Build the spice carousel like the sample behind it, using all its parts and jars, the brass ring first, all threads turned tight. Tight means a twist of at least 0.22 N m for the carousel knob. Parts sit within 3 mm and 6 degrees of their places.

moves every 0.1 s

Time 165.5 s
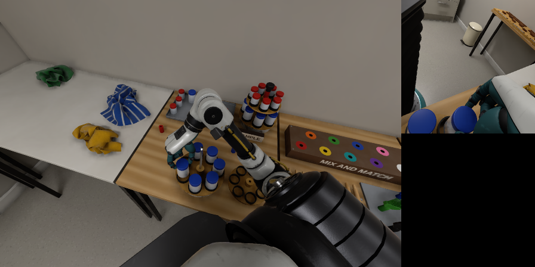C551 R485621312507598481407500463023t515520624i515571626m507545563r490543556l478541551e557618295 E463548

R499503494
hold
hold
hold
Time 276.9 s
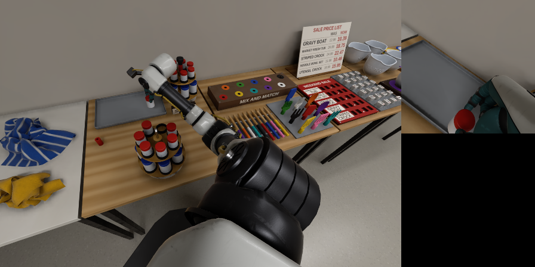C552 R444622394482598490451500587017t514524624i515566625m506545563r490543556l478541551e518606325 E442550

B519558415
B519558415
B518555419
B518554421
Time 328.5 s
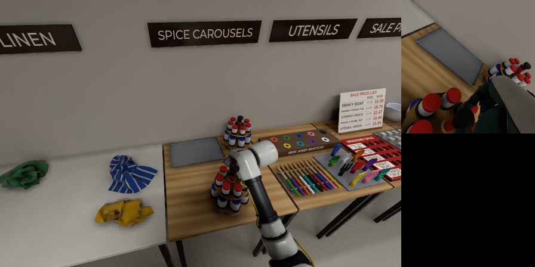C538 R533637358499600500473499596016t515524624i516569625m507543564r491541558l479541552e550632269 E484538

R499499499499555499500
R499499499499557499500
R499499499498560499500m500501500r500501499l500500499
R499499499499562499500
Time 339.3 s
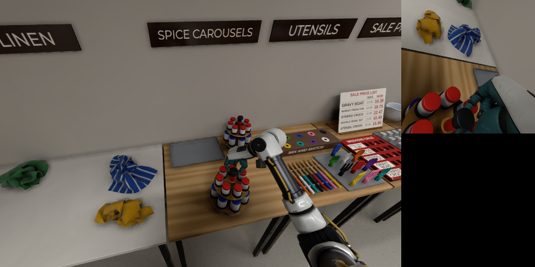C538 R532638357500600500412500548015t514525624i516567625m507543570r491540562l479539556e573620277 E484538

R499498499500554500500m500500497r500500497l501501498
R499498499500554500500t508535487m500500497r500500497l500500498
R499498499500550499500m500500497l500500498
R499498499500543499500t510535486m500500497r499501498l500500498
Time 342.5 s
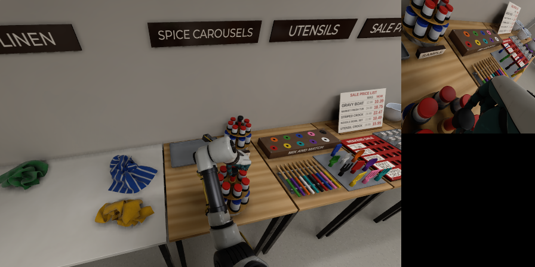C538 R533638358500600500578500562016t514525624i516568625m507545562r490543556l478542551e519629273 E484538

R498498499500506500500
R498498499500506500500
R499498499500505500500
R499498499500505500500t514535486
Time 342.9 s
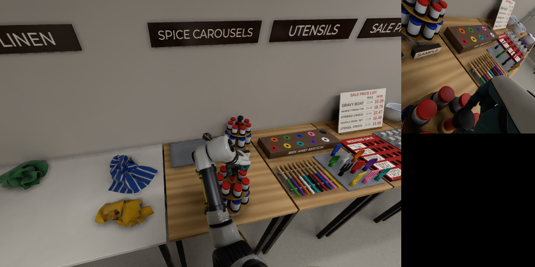C538 R533638358500600500582500557016t514525624i516568625m507545562r490543556l478542551e518629274 E484538

hold
hold
hold
R498498499500502500500
R498498499500503500500
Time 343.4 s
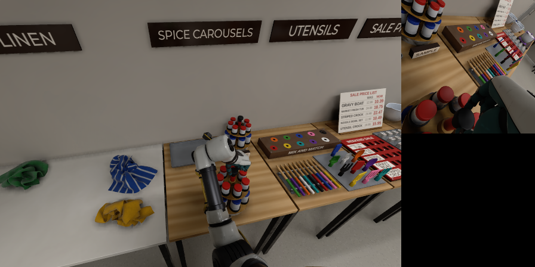C538 R533638358500600500583500555016t515525624i516568625m507545562r490543556l478542551e518628274 E484538

R498498499500504500500
R498498499500504500500
R498498499500504500500
R499498499500504500500
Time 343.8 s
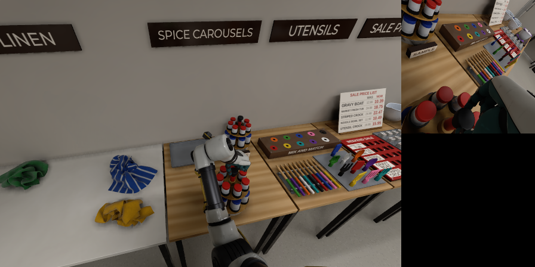C538 R533638358500600500585500553016t515525624i516568625m507545562r490543556l478542551e517628275 E484538

hold
hold
R498498499500503500500
R498498499500504500500
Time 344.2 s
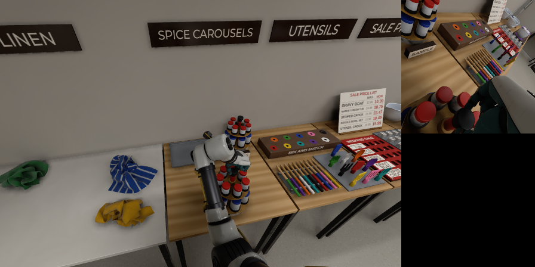C538 R533638358500600500586500550016t515525624i516568625m507545562r490543556l478542551e517628275 E484538

R498498499500505500500
R498498499500505500500t515535485i505468487
R498498499500506500500
R498498499500506500500
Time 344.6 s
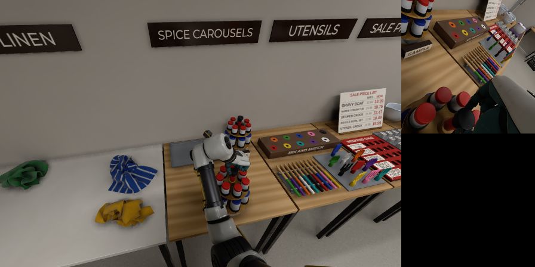C538 R533638358500600500589500546016t515525624i515568625m507545562r490543556l478542551e517627276 E484538

hold
hold
hold
Rt508519495i502483495
Rt499500500i500499500
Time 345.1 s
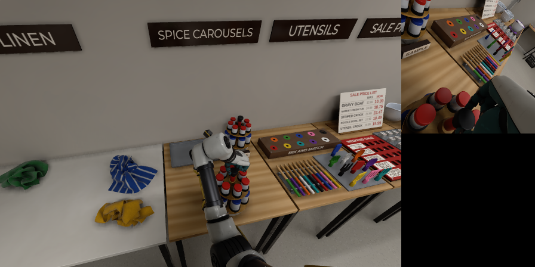C538 R533638358500600500590500544017t515525624i514569625m507545562r490543556l478542551e517627276 E484538

R499498498t500498500i500502500
Rt500496500i500503500
Rt501489500i500509500m500499503r500499502l500499501
Rt501491500i501509500m500499506r501497503l501497503
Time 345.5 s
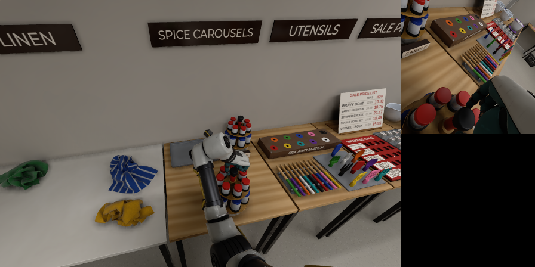C538 R533638357500600500590500543028t515517624i514576626m507544564r490542557l478541551e517627277 E484538

Rt501496500i501505500r500498506l500499504
Ri500499500m500500506r500499504l500499503
R499493500500497500500t500501500m500500506r500500503l501499505
R499483500500492500500r500500502l501499504
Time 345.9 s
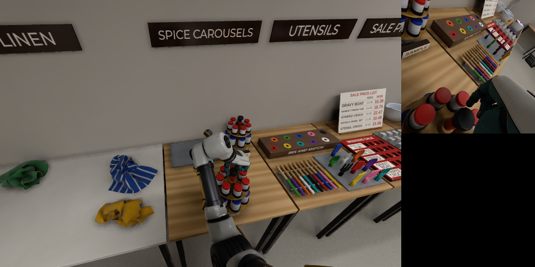C538 R533637358500600500589500545030t515516624i515577626m507544572r490540562l479539557e517627277 E484538

R501475504500486500500r500500502l501500504
R505471509500483500500r500500502l500500502
R512473517500481500500t500489500i501512500r500500502
R522476524501481500500t500488500r500500502
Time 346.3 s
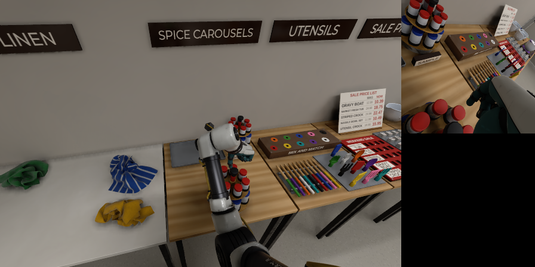C538 R536627362500600499577501564039t515510624i515584626m507544574r490540565l479539560e520625281 E484538

R531480529501481500500t500491500i500509500
R537483532500481500500
R540486533500480500500
R538489530500481500500
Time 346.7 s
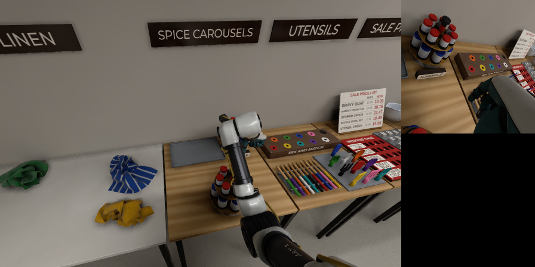C538 R550622374500600499559501581047t515504624i515589626m507544574r490540566l479539560e538622290 E484538

R532491525501482500500
R523493518501483500500
R513495510501487500500
hold
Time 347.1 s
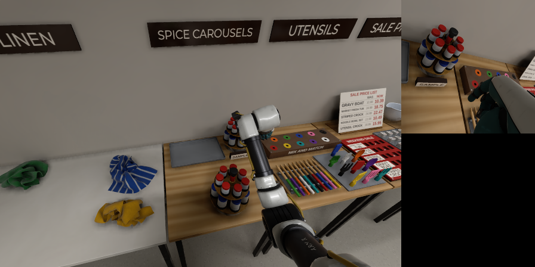C538 R558620381500600499543501590047t515504624i515589626m507544574r490540566l479539560e552617293 E484538

hold
hold
hold
hold
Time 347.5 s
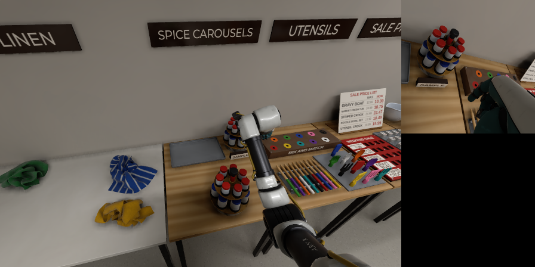C538 R558620381500600500541500591047t515504624i515589626m507544574r490540566l479539560e553617293 E484538

hold
R500498499
hold
hold
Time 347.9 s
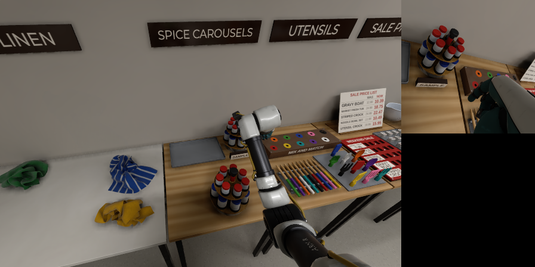C538 R558620381500600500541500591047t515504624i515589626m507544574r490540566l479539560e553617293 E484538

hold
hold
hold
hold
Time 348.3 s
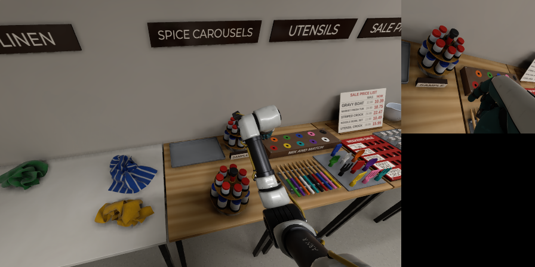C538 R558620381500600500541500591047t515504624i515589626m507544574r490540566l479539560e553617293 E484538

done
